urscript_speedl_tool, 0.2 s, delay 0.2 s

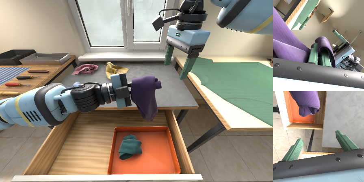R 138 164 297, 0 100 0, -28 0 96, 90. L 39 210 261, 95 -2 30, -16 -88 45, 7. Base. Head 0 43. Camera 610, 0 68 73, 100 0 0

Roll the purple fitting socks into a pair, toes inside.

speedl(in_tool([0.000, 0.000, 0.000, 0.00, 0.00, 0.00]), a=5) # right
rq_move(46) # right
speedl(in_tool([0.002, -0.001, 0.000, 0.03, -0.01, -0.69]), a=5) # left
rq_move(239) # left
set_base([0.000, 0.000, 0.00])
set_head([0.00, 0.00])
